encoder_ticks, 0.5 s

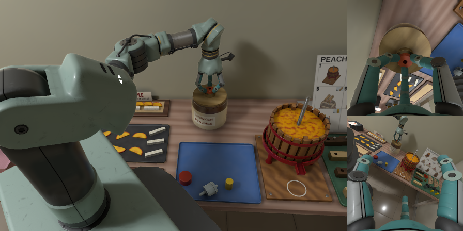R joints 6 62 45 125 -84 97 -132, 342 -318 1214, 47 82 -33, 84 -52 -11, 142, tips 0 -82 147, 71 41 147, -71 41 147. L joints 86 42 -85 60 -128 108 -91, 612 380 949, 1 -1 -100, 28 -96 1, 25, tips 0 20 144, 17 -11 144, -17 -11 144. Torso joints 384. Base. Camera 38 -217 1606, 39 60 -70, 79 -60 -7
2111,2759,2564,3471,1088,3151,550,142,0,-82,147,71,41,147,-71,41,147,3025,2526,1076,2728,595,3279,1015,25,0,20,144,17,-11,144,-17,-11,144,384,0,0,2048

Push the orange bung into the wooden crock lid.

2110,2758,2564,3472,1088,3152,550,142,0,-82,147,71,41,147,-71,41,147,3027,2527,1075,2730,595,3281,1015,29,0,22,145,19,-12,145,-19,-12,144,384,0,0,2048
